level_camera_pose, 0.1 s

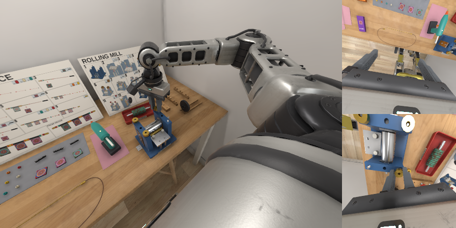R -63 331 356, 0 100 0, -88 0 47, 21. L -353 114 18, 0 100 0, 76 0 64, 110. Base. Head -40 46. Camera 466, 0 72 69, 100 0 0
R484583339500600500412500547021 L412528254500600500576500564110 B500500500 E500500

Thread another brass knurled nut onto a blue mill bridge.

R485583339500600500443500582000 L412529254
